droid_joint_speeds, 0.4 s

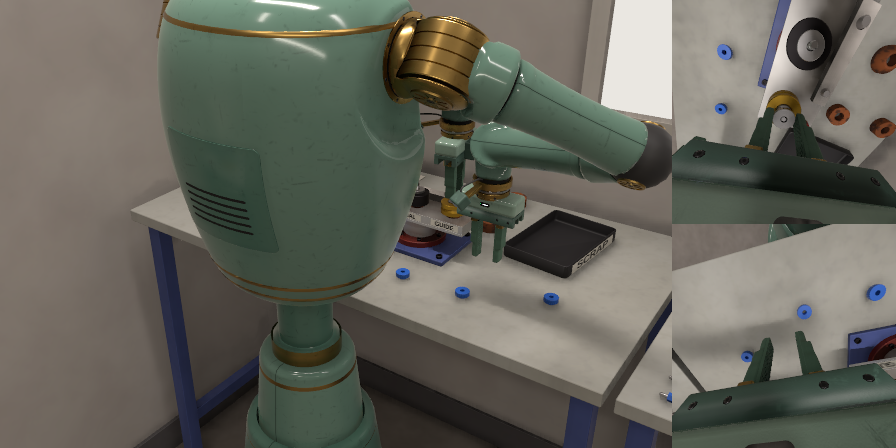R joints 53 50 -90 122 81 -94 104, 297 -196 111, 0 0 -100, 0 100 0, 32. L joints 67 0 -88 72 97 -102 21, 424 -53 152, 0 0 -100, 99 12 0, 28. Torso joints 501. Base. Camera -816 -721 798, 70 55 -46, 61 -79 -3

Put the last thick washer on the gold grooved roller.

[-0.10, -0.24, -0.11, -0.25, -0.20, 0.13, -0.97, 0.60, -0.07, -0.03, -0.02, -0.09, -0.10, 0.08, -0.08, 0.61, 0.000, 0.000, 0.000, 0.000]
